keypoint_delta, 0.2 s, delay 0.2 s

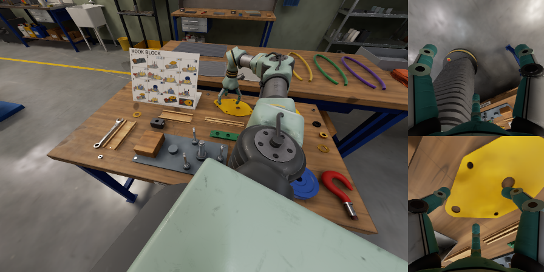R 148 499 712, 0 100 0, 6 0 -100, 103, tips 0 -60 147, 52 30 147, -51 29 146. L -549 308 -218, 0 100 0, -93 0 37, 142, tips 0 82 147, 71 -41 147, -71 -41 147. Base. Head -58 50. Camera 1362, 0 77 64, 100 0 0

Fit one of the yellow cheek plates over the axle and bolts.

R501520497499501505500501496t500500500i501501500m498501500 L500500500 B500500500 E501500
